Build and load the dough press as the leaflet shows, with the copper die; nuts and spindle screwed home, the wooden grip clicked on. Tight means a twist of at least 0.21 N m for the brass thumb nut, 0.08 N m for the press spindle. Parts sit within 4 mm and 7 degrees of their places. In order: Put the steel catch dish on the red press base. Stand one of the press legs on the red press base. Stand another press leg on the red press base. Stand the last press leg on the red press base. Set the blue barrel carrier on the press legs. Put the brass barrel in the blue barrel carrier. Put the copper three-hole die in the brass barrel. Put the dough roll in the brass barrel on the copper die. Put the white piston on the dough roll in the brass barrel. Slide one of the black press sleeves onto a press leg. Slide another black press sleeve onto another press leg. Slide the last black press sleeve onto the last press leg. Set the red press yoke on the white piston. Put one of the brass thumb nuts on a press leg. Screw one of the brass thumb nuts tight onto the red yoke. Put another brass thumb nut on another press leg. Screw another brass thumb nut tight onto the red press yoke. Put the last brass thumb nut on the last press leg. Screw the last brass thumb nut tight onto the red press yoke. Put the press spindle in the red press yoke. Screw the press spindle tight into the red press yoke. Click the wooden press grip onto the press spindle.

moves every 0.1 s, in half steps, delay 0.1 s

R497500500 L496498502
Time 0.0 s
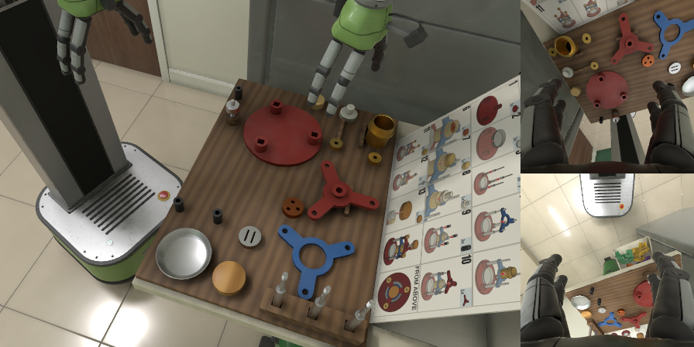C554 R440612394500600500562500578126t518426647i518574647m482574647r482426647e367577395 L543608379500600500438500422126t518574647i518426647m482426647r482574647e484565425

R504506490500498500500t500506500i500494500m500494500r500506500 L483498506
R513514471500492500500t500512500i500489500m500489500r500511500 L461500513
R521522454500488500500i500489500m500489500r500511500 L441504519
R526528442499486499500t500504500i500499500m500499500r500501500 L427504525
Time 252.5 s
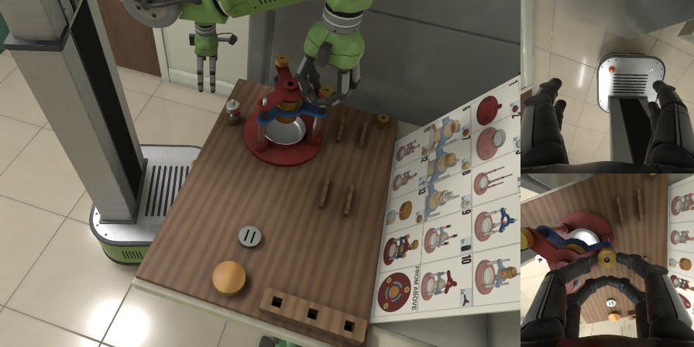C554 R536623385500600500584500446021t518482646i518518646m482505641r482495641e465584401 L471707496500600500503500400126t518574647i518426647m482426647r482574647e407604513

hold
hold
R496496502500516500500
R494496503500530500500i499460476
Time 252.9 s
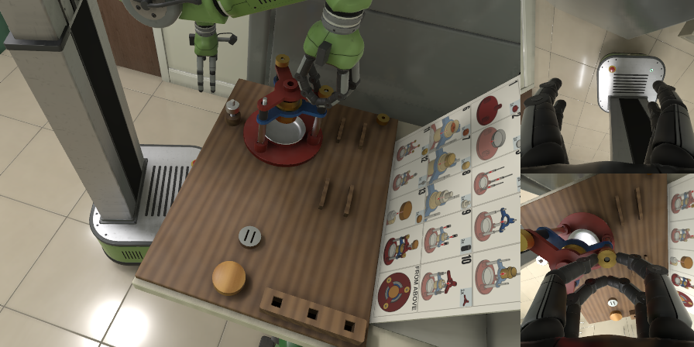C554 R536623385500600500584500445021t518482646i518518646m482505641r482495641e464584401 L471707496500600500503500400126t518574647i518426647m482426647r482574647e407604513

R494498503500524500500i499460476
Ri499460476
R497496500501504499500i498460476
Ri498460476
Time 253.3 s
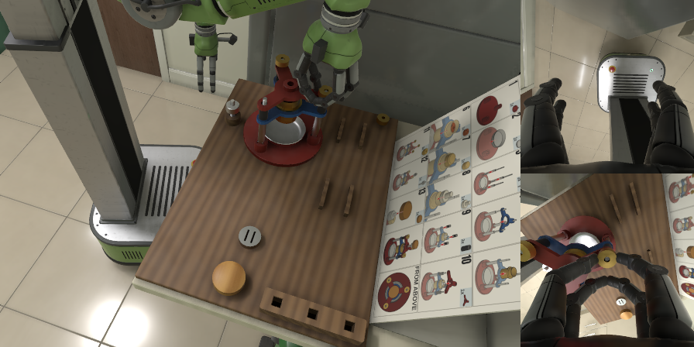C554 R536623386500600500576500435021t517482646i518519646m482505641r482495641e464585401 L471707496500600500503500400126t518574647i518426647m482426647r482574647e407604513

Ri498460476
Ri498460476
Ri498460476
R497496500500502500500i498460476
R497494500i498460476
Ri498460476
Ri498459476
Ri498460476
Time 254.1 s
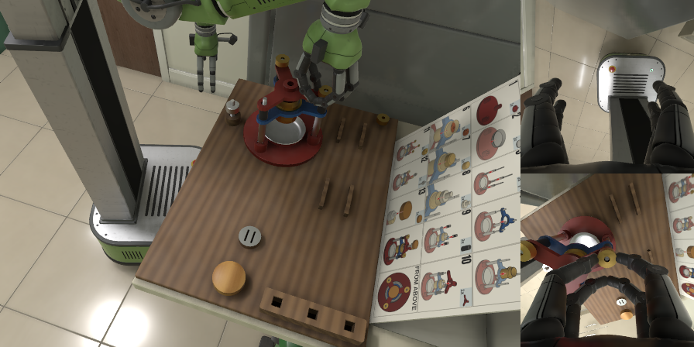C554 R536623386500600500576500435021t517482646i518518646m482505641r482495641e464585401 L471707496500600500503500400126t518574647i518426647m482426647r482574647e407604513

Ri497460476
R496494502500510500500i497460476
R494494503500526500500i497460476
R496494504501528499500i497459476
R496494502501518499500i497460476
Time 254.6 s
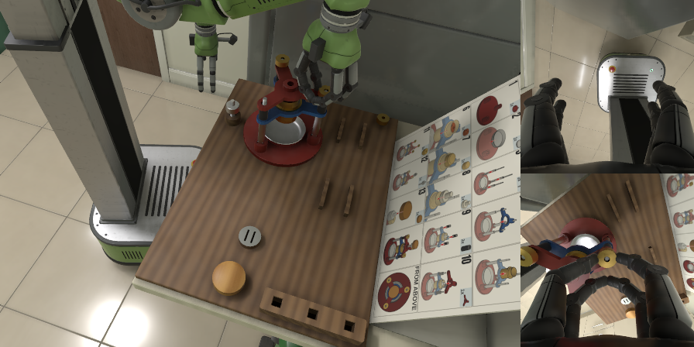C554 R535623386500600500569500427021t517482646i518518646m482505641r482495641e464585401 L471707496500600500503500400126t518574647i518426647m482426647r482574647e407604513

R496494502i497460476
Ri497460476
Ri497460476
R496494502500510500500i497459476
R496494504500526500500i497459476
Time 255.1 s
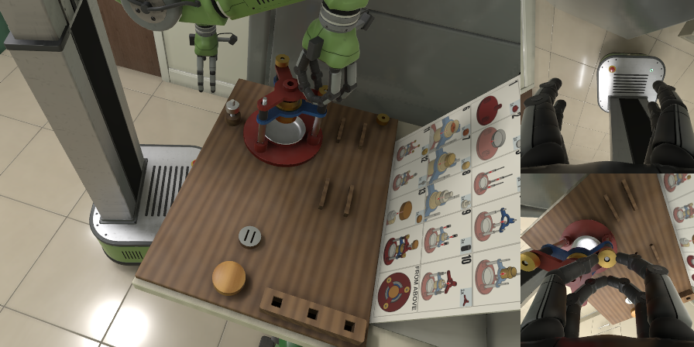C554 R535623386500600500566500425021t517482646i518519646m482505641r482495641e464586401 L471707496500600500503500400126t518574647i518426647m482426647r482574647e407604513

R496494504500528500500i496459476
R497494503501518499500i496460476
Ri496460476
Ri496460476
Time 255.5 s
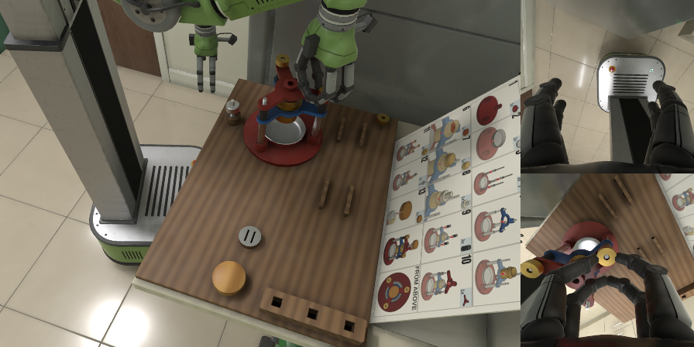C554 R534623386500600500554500416020t517482646i518518646m482505641r482495641e464586401 L470706496500600500503500400126t518574647i518426647m482426647r482574647e407604513

Ri496460476
R499498501500500500500i496460476
Ri496460476
Ri496460476
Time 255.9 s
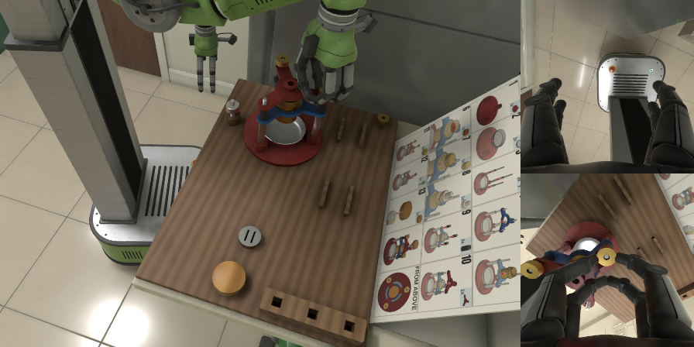C554 R534623386499600500555500416020t517482646i518518646m482505641r482495641e464586401 L470706496500600500503500400126t518574647i518426647m482426647r482574647e407604513

Ri496460476
R499498501500500500500i495460476
Ri495460476
Rm500476484r500524484
Rm500477484r500523484
Rt501521491i500470485m500484490r500516490
R500496503501502499500t500506498i500491497m500497498r500503498
R502494504501504499500t500499500i500501500m500503500r500497500
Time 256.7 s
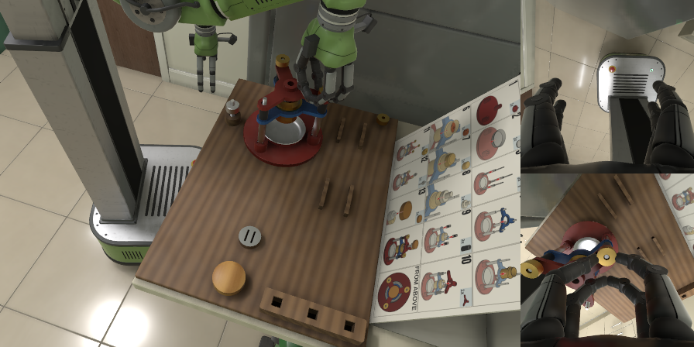C554 R534623386499600499555500417021t517482646i518518646m482505641r482495641e464586401 L470707496500600500503500400126t518574647i518426647m482426647r482574647e407604513

Rt500499500i500501500m500505500r500496500
Rt501499499i500501500m500505500r500495500
R500496503t500499499i500501499
R499490501t500494499i500505499m500510502r500490502
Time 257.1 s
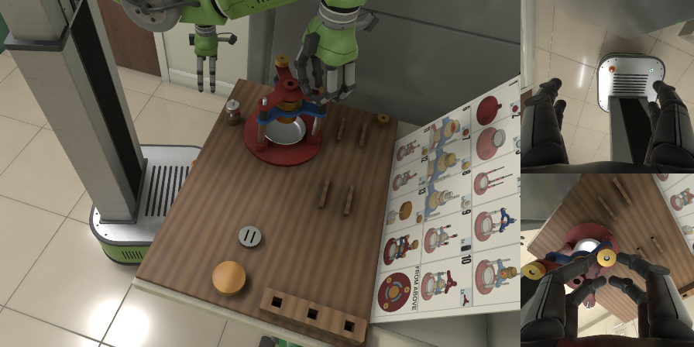C554 R535622387500600500554500416026t518479646i518521647m482510641r482490641e464586401 L470707496500600500503500400126t518574647i518426647m482426647r482574647e407604513

R499472501500498500500t501491500i500509500m500515504r500485504
R499452501500492500500t501494501i500508500m500515504r500485504
R506436505500474500500t501498500i500504500m500511503r500489503
R512434508500452500500t500501500
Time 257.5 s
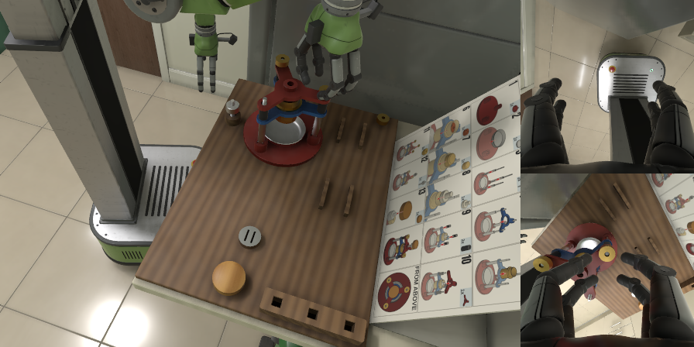C554 R536614387500600500560500420042t518471646i518529646m482525645r482475646e465579401 L471707496500600500503500400126t518574647i518426647m482426647r482574647e407604513

R520448513500428500500t500501500m500503501r500497501
R526468516500412500500
R529488516500402500500
R528500517500400500500
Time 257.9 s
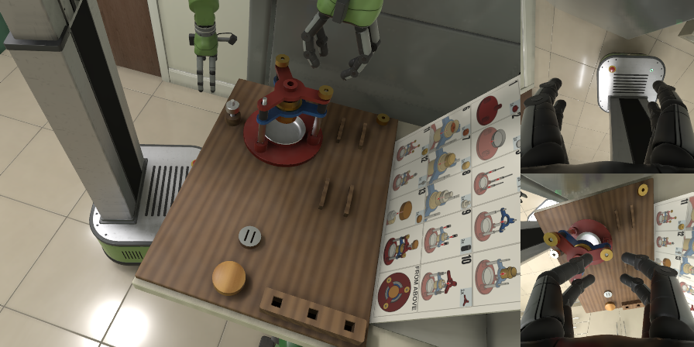C554 R541606390500600500595500468040t518472646i518528646m482528646r482472646e469570401 L470707496500600500503500400126t518574647i518426647m482426647r482574647e407604513

R528508517500400500500e524496503
R528514517500400500500
R528520517501400499500
R528522517501402499500
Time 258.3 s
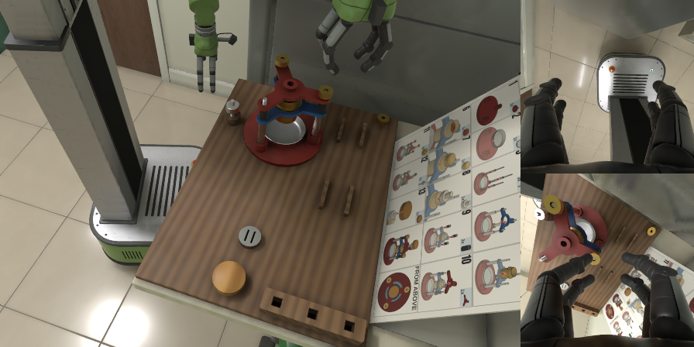C554 R546609393499600500595501530040t518472646i518528646m482528646r482472647e473569402 L470707496500600500503500400126t518574647i518426647m482426647r482574647e406605513

R528524517501402499500
R528526517500402497500
R528530517500402497500
R528530517500402500500
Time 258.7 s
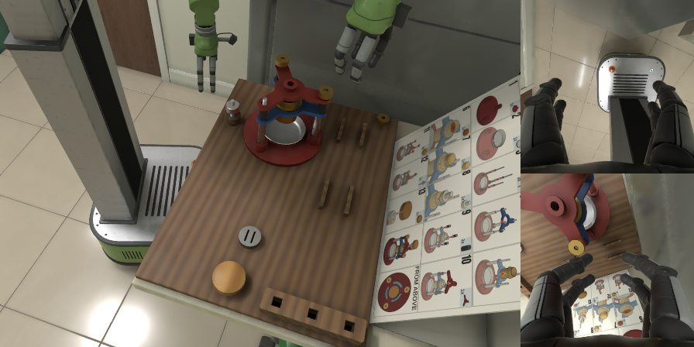C554 R553614397500600500553500585040t518472646i518528646m482528646r482472647e478569403 L471707496500600500503500400126t518574647i518426647m482426647r482574647e406605513

R528532517500402500500
R526534516501404499500e517496505
R525536518501404499500e517496505
R526534516500404497500e519496506
